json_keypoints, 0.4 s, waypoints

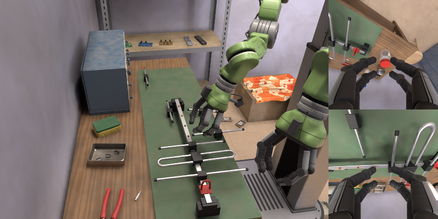R 458 179 122, 44 5 -90, -2 100 4, 32, tips 18 -23 147, 18 25 147, -18 23 146, -18 -22 146. L 360 466 209, 37 20 -91, -48 88 0, 30, tips 19 23 147, 18 -23 146, -18 -22 146, -18 22 146. Base. Camera 660 844 683, -11 -80 -58, -99 14 -1
{"right": {"points": [404.7, 173.7, 229.6, 458.4, 153.2, 121.0, 457.1, 205.4, 123.1], "thumb": [18.3, -23.1, 146.6], "index": [18.4, 25.2, 146.7], "middle": [-18.4, 22.5, 146.2], "ring": [-18.4, -22.1, 146.5]}, "left": {"points": [314.7, 442.7, 317.2, 347.8, 488.5, 208.4, 371.6, 444.4, 208.6], "thumb": [18.6, 22.8, 146.6], "index": [18.4, -23.3, 146.5], "middle": [-18.4, -22.5, 146.3], "ring": [-18.4, 22.5, 146.1]}, "base": [0.0, 0.0, 0.000]}

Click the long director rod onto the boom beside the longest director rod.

{"right": {"points": [322.3, 119.3, 231.5, 374.7, 95.8, 123.1, 373.8, 146.1, 123.5], "thumb": [18.3, -22.8, 146.7], "index": [18.4, 23.9, 146.9], "middle": [-18.4, 22.7, 146.1], "ring": [-18.4, -22.5, 145.7]}, "left": {"points": [314.1, 441.8, 318.0, 347.1, 487.7, 209.2, 371.0, 443.5, 209.4], "index": [18.4, -23.0, 146.4], "middle": [-18.4, -22.6, 146.2]}}
